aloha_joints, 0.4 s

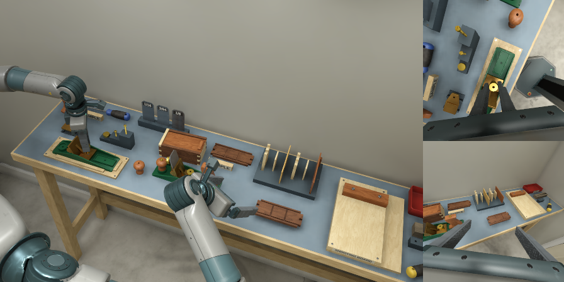R joints 58 66 -27 137 -122 104 60, 565 -414 236, 73 -15 -67, -21 -98 0, 128. L joints 88 43 -81 118 -88 97 31, 528 195 75, 0 0 -100, -69 -72 0, 25. Torso joints 666. Base. Camera -80 -747 1200, 58 38 -72, 59 -81 4
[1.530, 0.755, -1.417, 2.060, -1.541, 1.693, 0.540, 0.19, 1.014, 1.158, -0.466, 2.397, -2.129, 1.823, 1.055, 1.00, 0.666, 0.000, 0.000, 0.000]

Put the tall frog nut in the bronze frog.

[1.520, 0.755, -1.422, 2.062, -1.553, 1.686, 0.541, 0.11, 1.013, 1.158, -0.465, 2.398, -2.129, 1.822, 1.056, 1.00, 0.666, 0.000, 0.000, 0.000]
